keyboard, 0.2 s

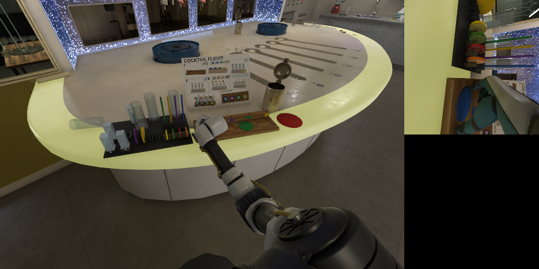R 31 563 663, 36 74 57, -85 0 53, 62, tips 16 -5 125, 15 99 126, 6 45 70, -10 41 62, -21 40 56. Base. Head -35 41. Camera 595, 0 67 74, 100 0 0

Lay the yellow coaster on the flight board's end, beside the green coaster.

> d1 r20 x1 thumb -1 0 0 middle 0 -1 2 little 0 0 2
